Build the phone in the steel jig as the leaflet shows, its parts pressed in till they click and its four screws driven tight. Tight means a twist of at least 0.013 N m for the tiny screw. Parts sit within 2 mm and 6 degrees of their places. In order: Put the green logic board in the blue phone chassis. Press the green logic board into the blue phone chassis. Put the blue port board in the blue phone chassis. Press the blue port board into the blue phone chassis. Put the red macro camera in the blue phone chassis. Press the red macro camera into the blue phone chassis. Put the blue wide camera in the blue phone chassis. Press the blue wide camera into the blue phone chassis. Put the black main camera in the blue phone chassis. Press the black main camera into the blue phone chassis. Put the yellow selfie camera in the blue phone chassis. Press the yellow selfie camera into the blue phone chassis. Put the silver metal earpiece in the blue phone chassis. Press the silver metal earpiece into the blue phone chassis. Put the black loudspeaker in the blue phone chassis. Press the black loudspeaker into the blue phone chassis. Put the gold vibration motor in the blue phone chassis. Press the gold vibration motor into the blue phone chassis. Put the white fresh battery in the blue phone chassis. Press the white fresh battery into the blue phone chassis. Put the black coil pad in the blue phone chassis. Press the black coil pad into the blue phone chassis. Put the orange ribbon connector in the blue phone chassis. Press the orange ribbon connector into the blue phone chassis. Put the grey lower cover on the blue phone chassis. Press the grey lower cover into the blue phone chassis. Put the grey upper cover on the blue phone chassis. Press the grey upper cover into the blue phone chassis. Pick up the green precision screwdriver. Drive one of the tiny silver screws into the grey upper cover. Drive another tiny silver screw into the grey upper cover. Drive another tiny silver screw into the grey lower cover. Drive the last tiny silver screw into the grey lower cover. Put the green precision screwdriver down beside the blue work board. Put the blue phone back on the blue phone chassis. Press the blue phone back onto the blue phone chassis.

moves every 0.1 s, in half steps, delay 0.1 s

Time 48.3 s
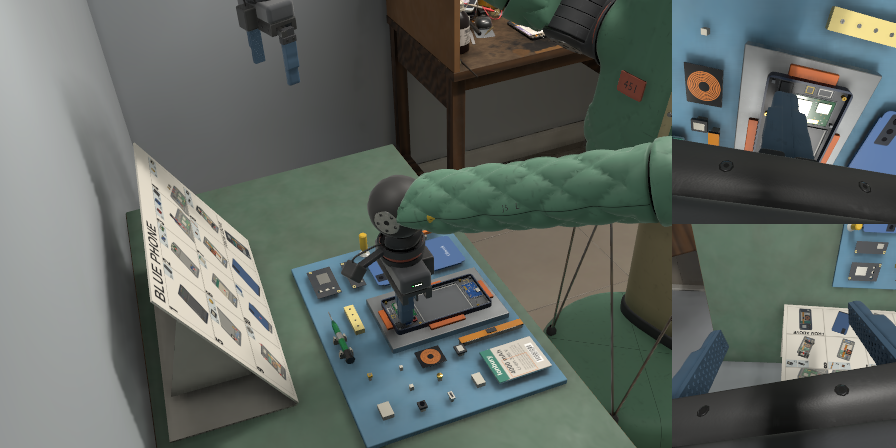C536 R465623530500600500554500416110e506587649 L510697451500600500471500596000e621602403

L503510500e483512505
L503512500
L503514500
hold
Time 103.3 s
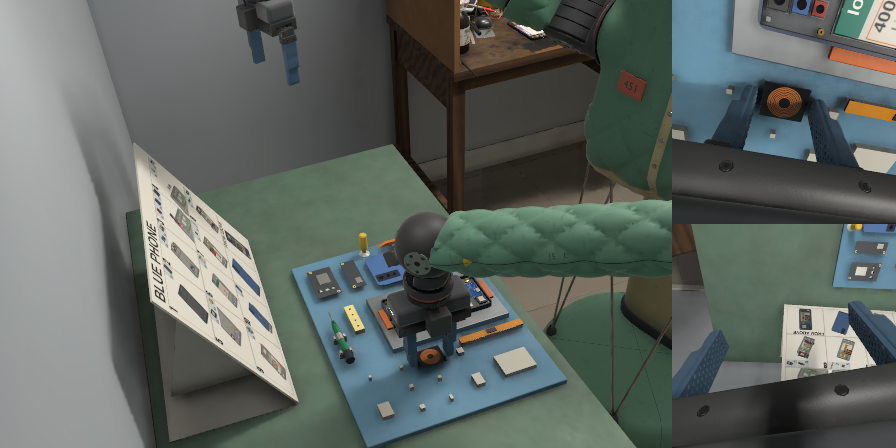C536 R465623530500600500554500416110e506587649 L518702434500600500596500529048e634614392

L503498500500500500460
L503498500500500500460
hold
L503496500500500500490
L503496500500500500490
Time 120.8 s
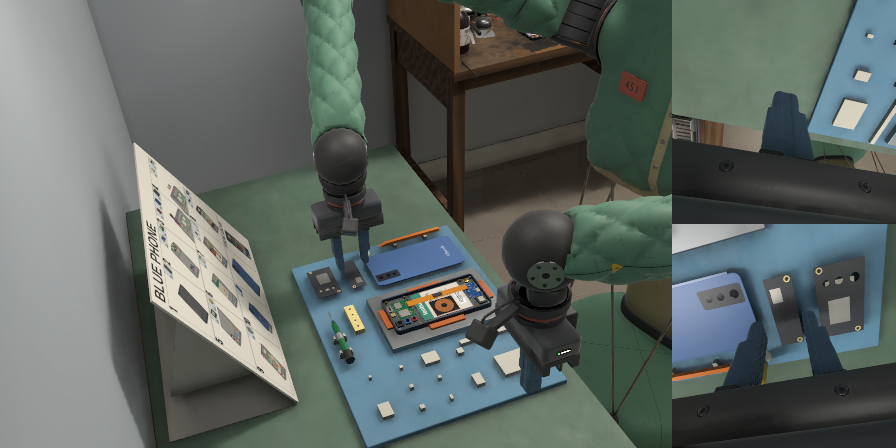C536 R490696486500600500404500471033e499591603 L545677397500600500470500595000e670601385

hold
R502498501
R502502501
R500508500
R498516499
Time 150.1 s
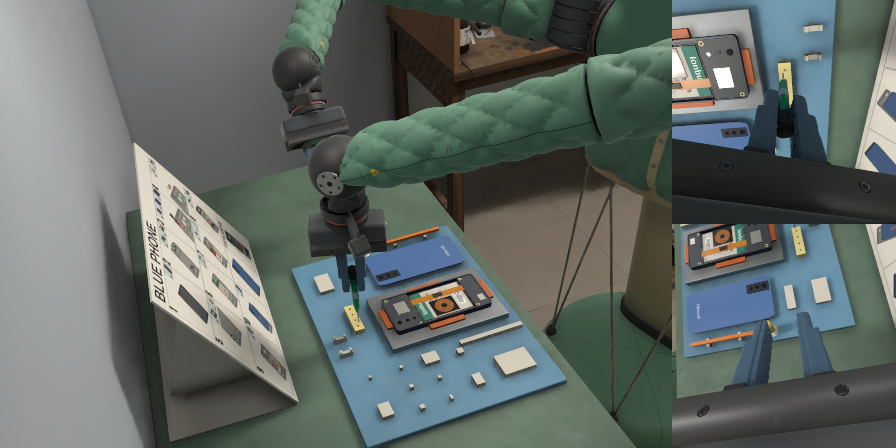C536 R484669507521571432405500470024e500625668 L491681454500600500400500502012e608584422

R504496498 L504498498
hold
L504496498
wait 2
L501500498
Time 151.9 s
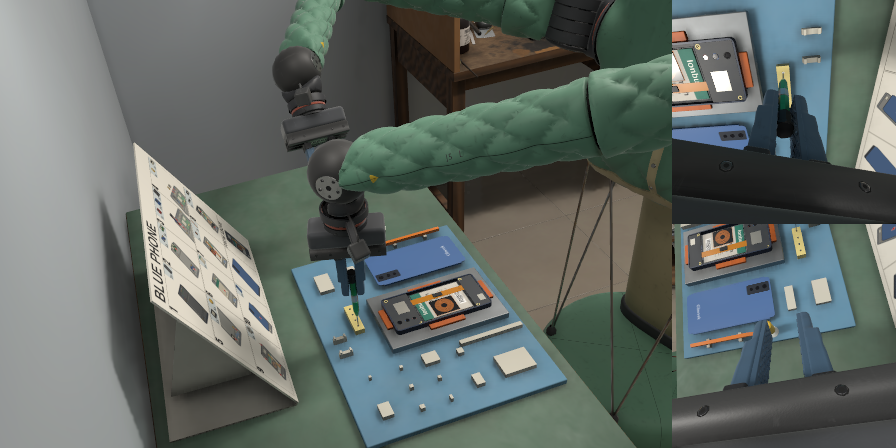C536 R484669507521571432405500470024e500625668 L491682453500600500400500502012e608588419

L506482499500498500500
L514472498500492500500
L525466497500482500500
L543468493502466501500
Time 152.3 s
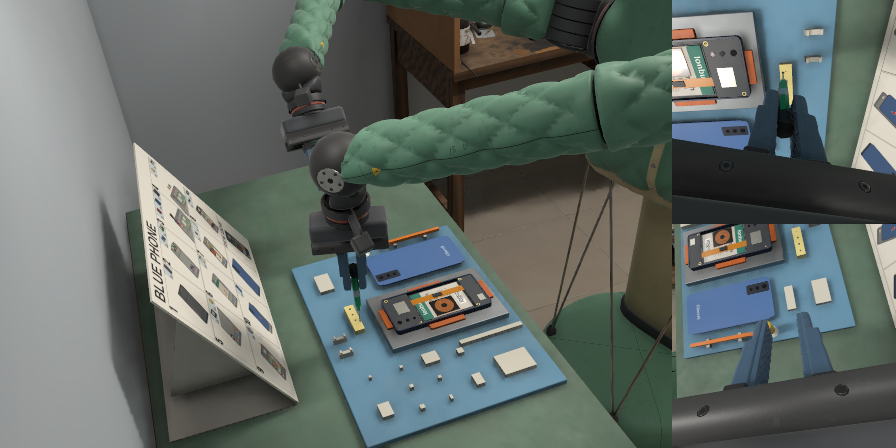C536 R484669507521571432405500470024e500625668 L492678453500600500400500497012e609587419

L560478491502456501500
L569488490500450500500
L567494489500448500500e535506472
L560498491501448498500e529512472
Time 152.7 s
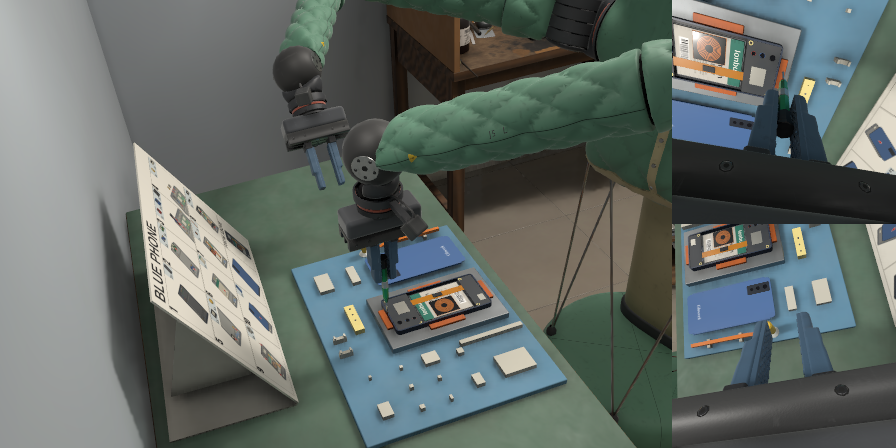C536 R484669507521571432405500470024e500625668 L504675451499600500407499464012e619580416

L552504492501450498500
L537504496500464500500
L528508497500476500500
L517506498500488500500
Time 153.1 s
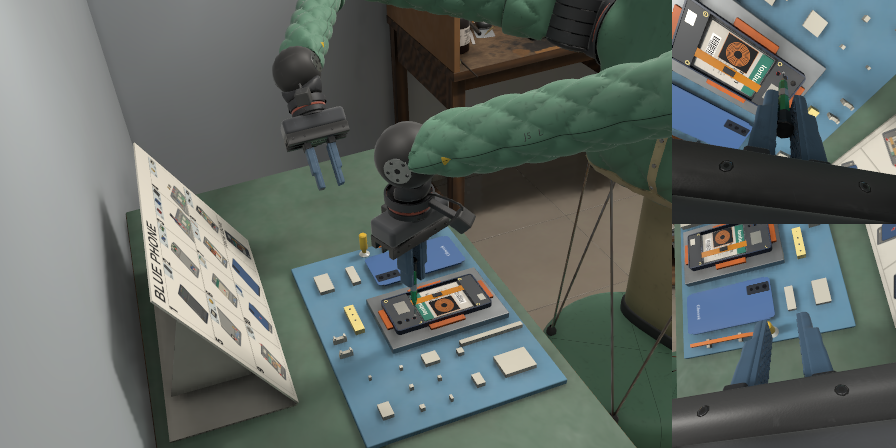C536 R484669507521571432405500470024e500625668 L514676450500600500423500436012e628578411

L508506499
hold
hold
hold
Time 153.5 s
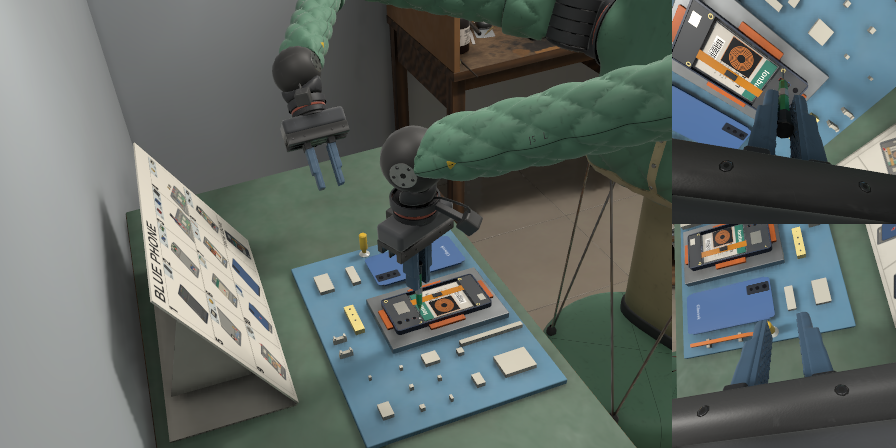C536 R484669507521571432405500470024e500625668 L515678449500600500425500434012e629578411

L503496500
hold
hold
hold
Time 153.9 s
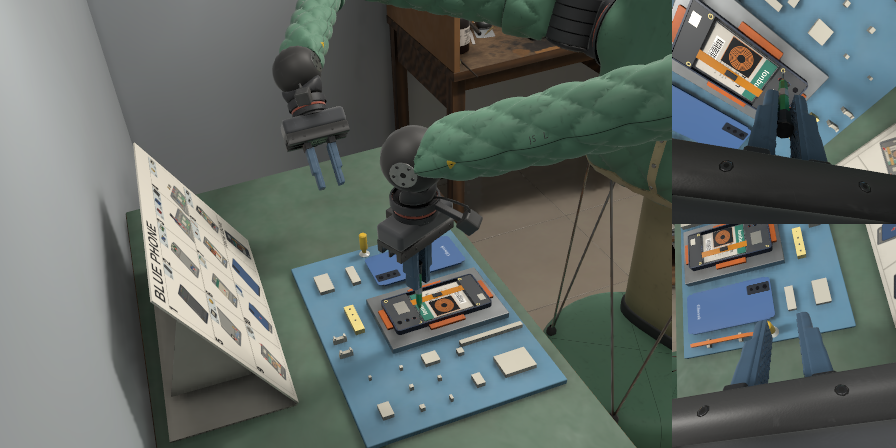C536 R484669507521571432405500470024e500625668 L515678449500600500425500434012e629578411

L503500500
L503502500
L503502500
hold
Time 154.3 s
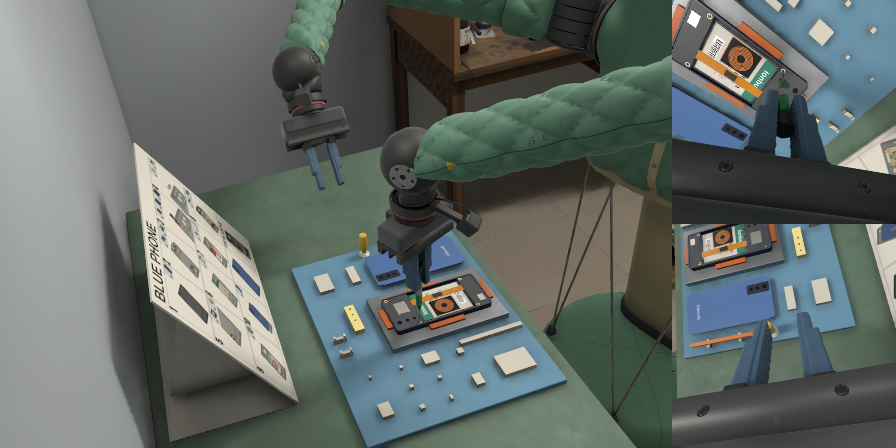C536 R484669507521571432405500470024e500625668 L515678450500600500425500434012e629578411

hold
hold
hold
hold
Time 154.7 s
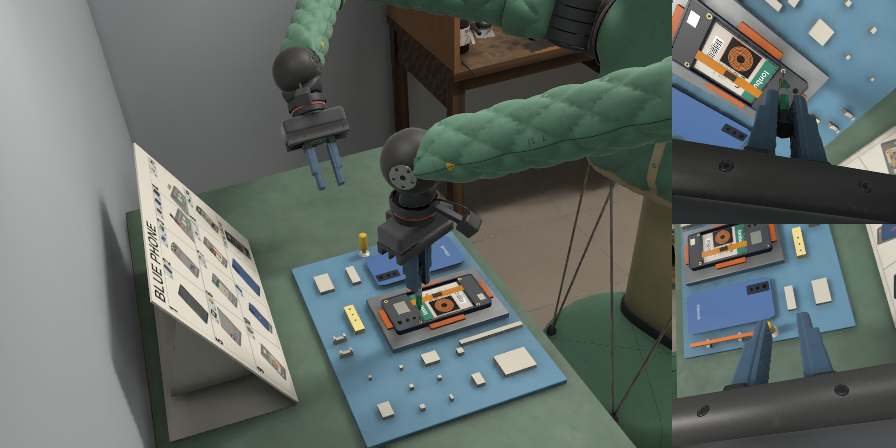C536 R484669507521571432405500470024e500625668 L515678450500600500425500434012e629579411

hold
hold
hold
hold
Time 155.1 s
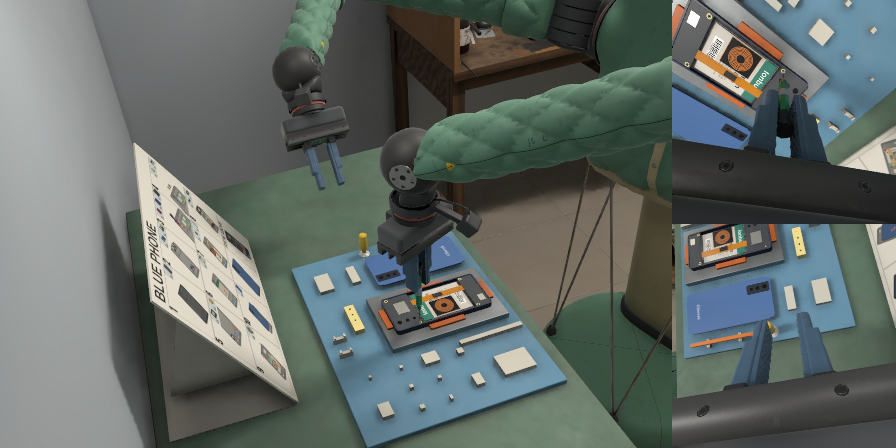C536 R484669507521571432405500470024e500625668 L515678450500600500425500434012e629579411

hold
hold
hold
hold
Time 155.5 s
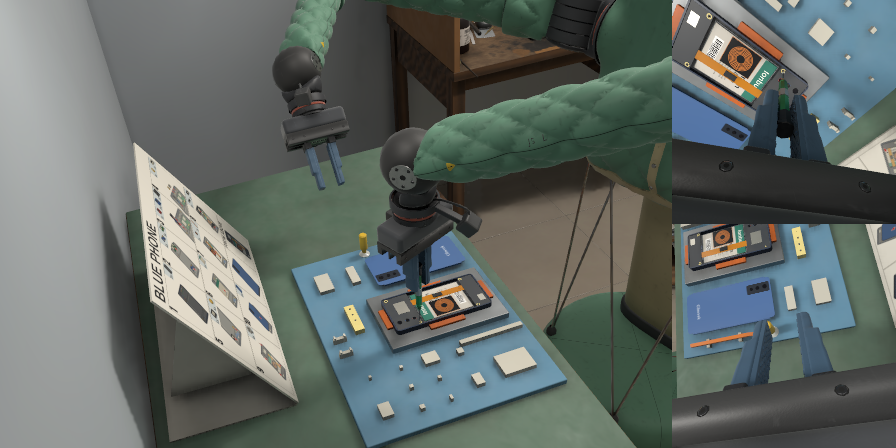C536 R484669507521571432405500470024e500625668 L515678450500600500425500434012e629579411

hold
hold
hold
hold
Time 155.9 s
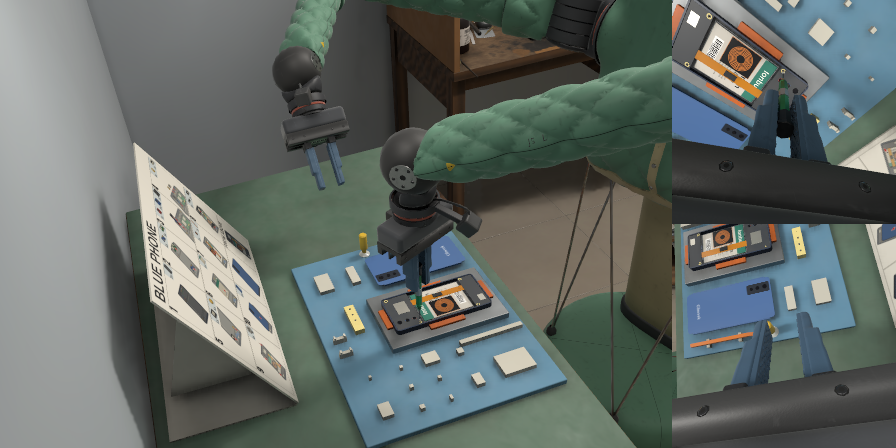C536 R484669507521571432405500470024e500625668 L515678450500600500425500434012e629579411

hold
hold
hold
hold
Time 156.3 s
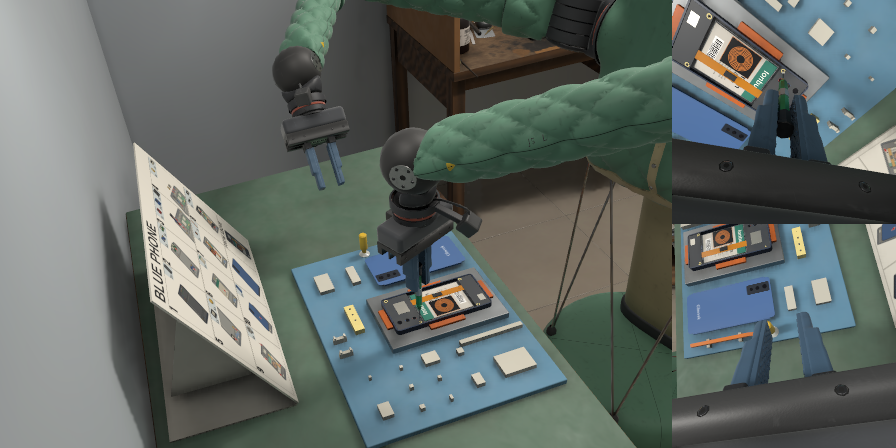C536 R484669507521571432405500470024e500625668 L515678450500600500425500434012e629579411

hold
hold
hold
hold
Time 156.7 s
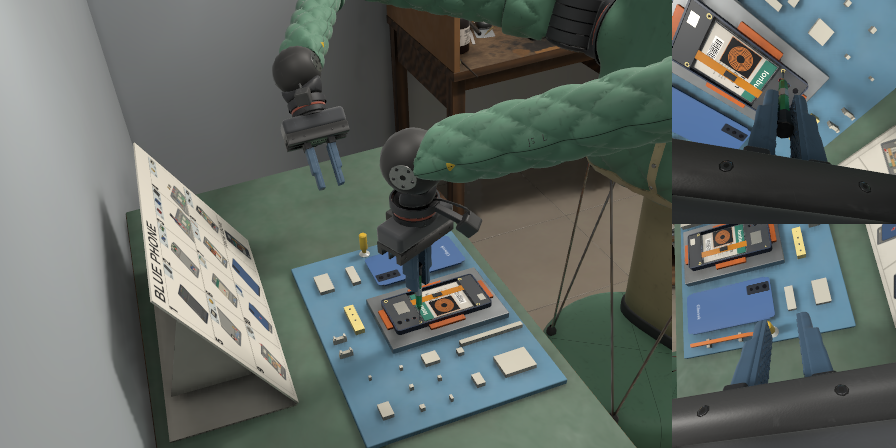C536 R484669507521571432405500470024e500625668 L515678450500600500425500434012e629579411

hold
hold
hold
hold
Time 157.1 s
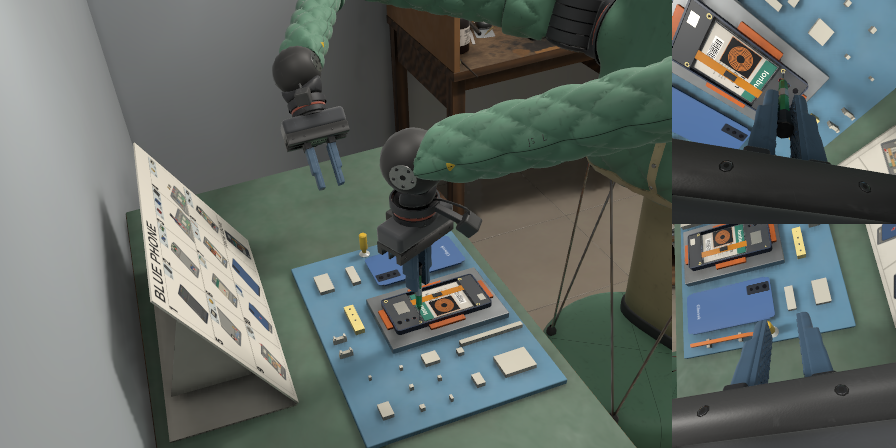C536 R484669507521571432405500470024e500625668 L515678450500600500425500434012e629579411

hold
hold
hold
hold
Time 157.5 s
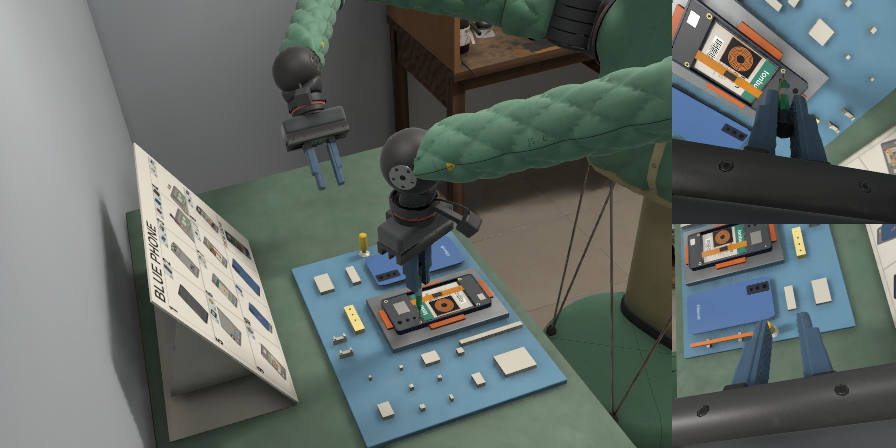C536 R484669507521571432405500470024e500625668 L515678450500600500425500434012e629579411

L503498500
hold
hold
hold
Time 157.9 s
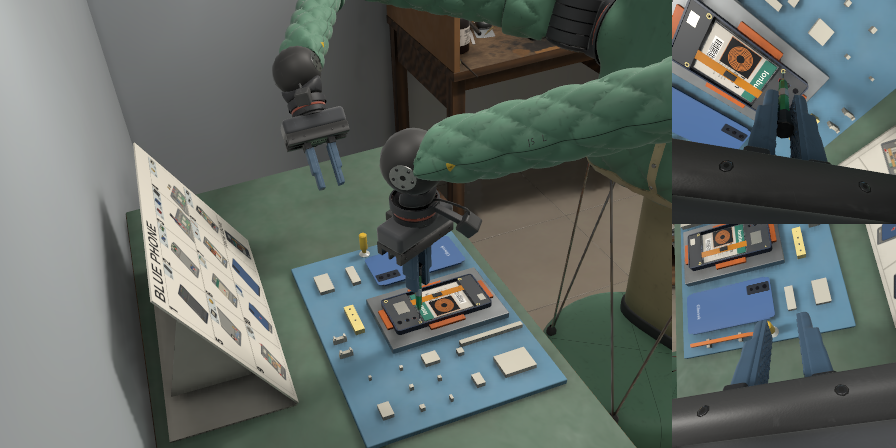C536 R484669507521571432405500470024e500625668 L515679450500600500425500434012e628579411

hold
hold
hold
hold
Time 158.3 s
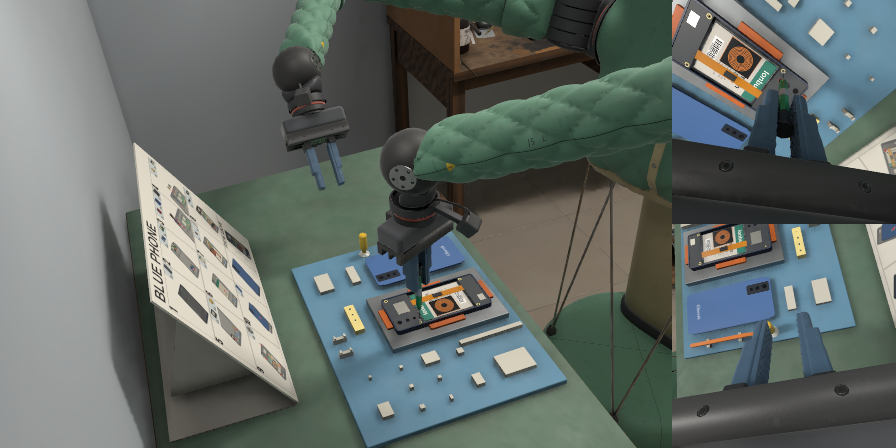C536 R484669507521571432405500470024e500625668 L515679450500600500425500434012e628579411

L504498498
hold
hold
hold
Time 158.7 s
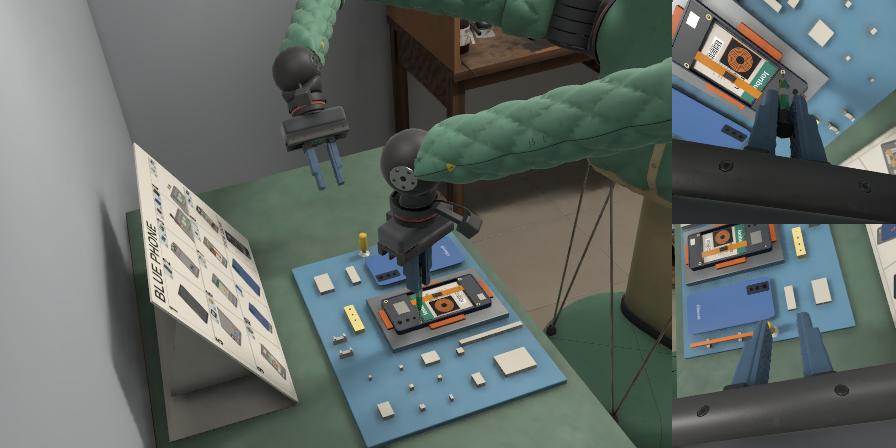C536 R484669507521571432405500470024e500625668 L515679449500600500425500434012e629579410

hold
hold
hold
hold
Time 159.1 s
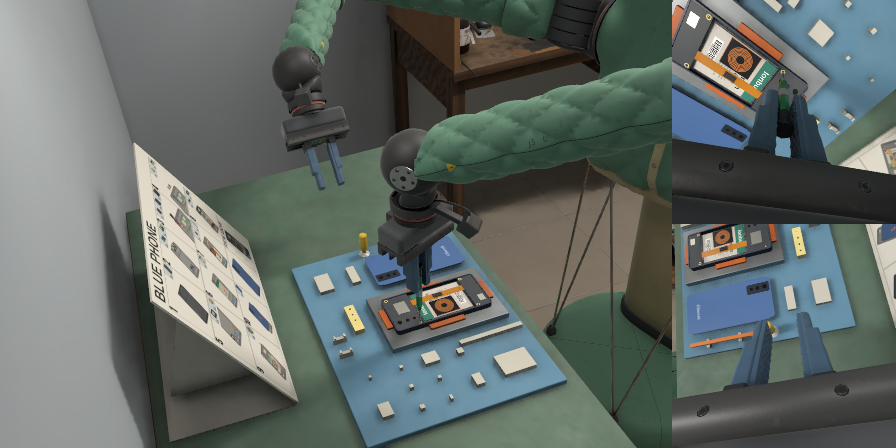C536 R484669507521571432405500470024e500625668 L515679449500600500425500434012e629579410

hold
hold
hold
hold
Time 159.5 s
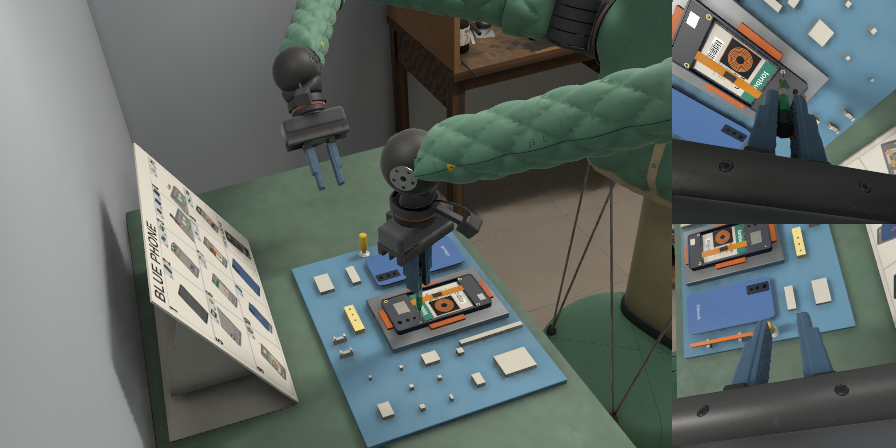C536 R484669507521571432405500470024e500625668 L515679449500600500425500434012e629579410

hold
hold
hold
L502498501
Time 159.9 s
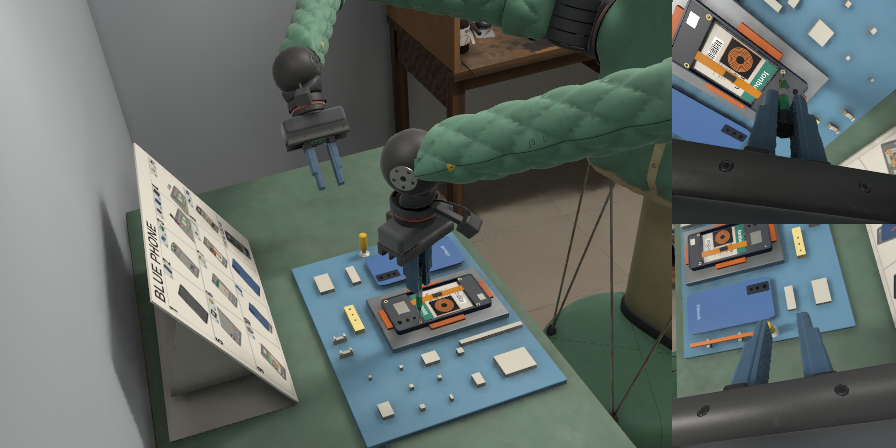C536 R484669507521571432405500470024e500625668 L515679449500600500425500434012e629579410

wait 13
L503498500
hold
L504498498
hold
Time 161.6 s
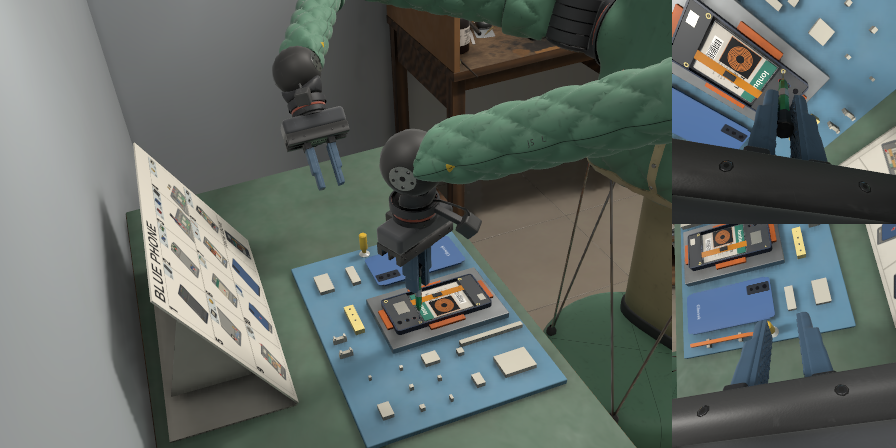C536 R484669507521571432405500470024e500625668 L515679450500600500425500434012e628579411

L503498500
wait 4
L503498500
hold
hold
L506498499
hold
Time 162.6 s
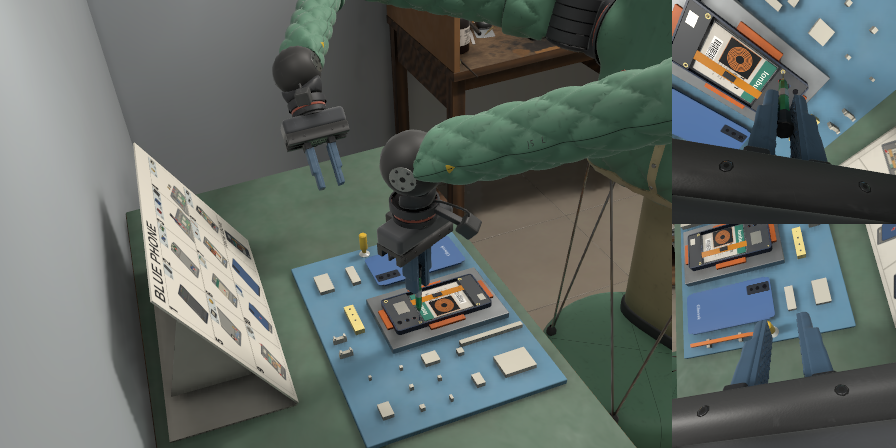C536 R484669507521571432405500470024e500625668 L515679450500600500425500434012e628579410

hold
L500498500
L502498501
hold
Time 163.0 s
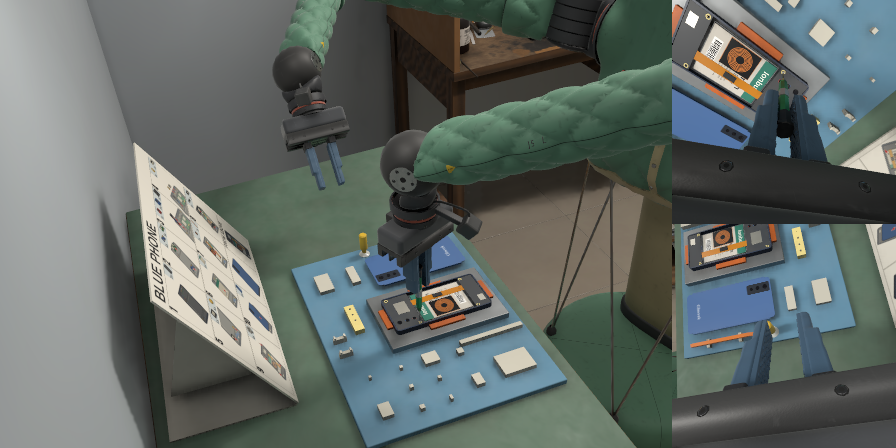C536 R484669507521571432405500470024e500625668 L515679450500600500425500434012e628579410

L504496498
L502496497
L503498500
hold
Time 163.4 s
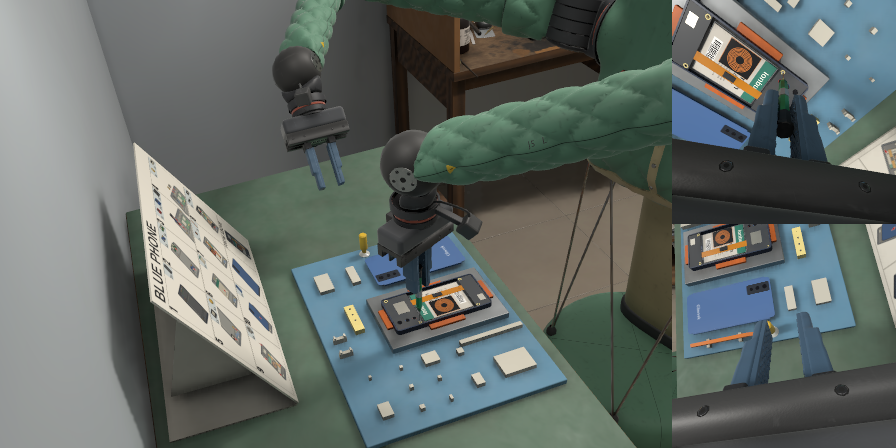C536 R484669507521571432405500470024e500625668 L515679449500600500425500434012e628579410

hold
L504498498
hold
L503498500
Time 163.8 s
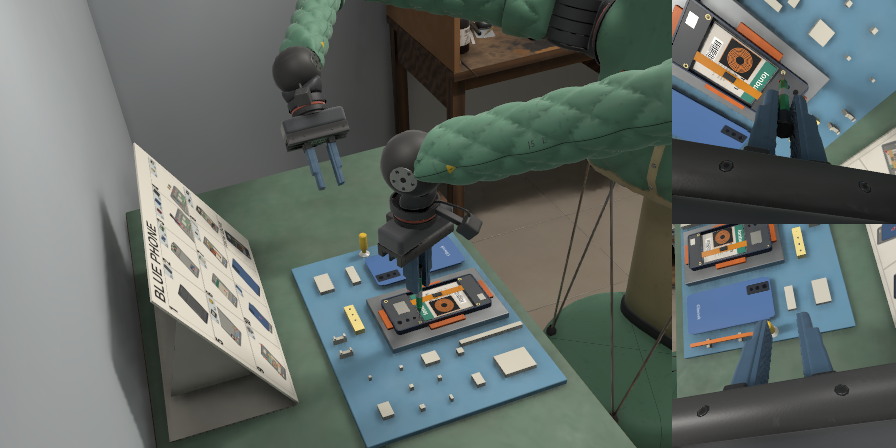C536 R484669507521571432405500470024e500625668 L515679449500600500425500434012e628579410

hold
hold
hold
L504500501
L506502499500502500500
